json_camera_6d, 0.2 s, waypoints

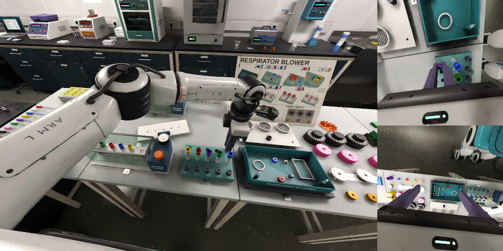R 415 29 181, 0 70 72, -99 -11 11, 128. L 161 85 541, -1 70 71, -14 71 -69, 15. Base. Head 9 46. Camera 516, 0 -70 -71
{"right": {"position": [0.415, 0.029, 0.181], "rotation": [-0.158, 0.706, -0.690, -0.987, -0.113, 0.110], "gripper": 0.128}, "left": {"position": [0.161, 0.085, 0.541], "rotation": [0.991, 0.103, -0.091, -0.137, 0.707, -0.694], "gripper": 0.015}, "base": [0.000, 0.000, 0.000], "head": [0.158, 0.796]}

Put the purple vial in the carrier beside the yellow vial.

{"right": {"position": [0.415, 0.029, 0.181], "rotation": [-0.158, 0.706, -0.690, -0.988, -0.113, 0.109], "gripper": 0.128}, "left": {"position": [0.157, 0.066, 0.522], "rotation": [0.990, 0.103, -0.092, -0.138, 0.709, -0.692], "gripper": 0.013}, "base": [0.000, 0.000, 0.000], "head": [0.159, 0.796]}
